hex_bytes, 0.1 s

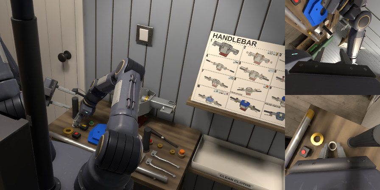R -259 822 1109, -50 87 -6, -11 1 99, 28. L -251 616 976, 95 32 -1, 26 -77 59, 50. Base. Camera 850, 4 50 86, 100 -9 0

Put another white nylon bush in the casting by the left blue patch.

8008008007F68007FAFFF8008008008008008008C8800800800
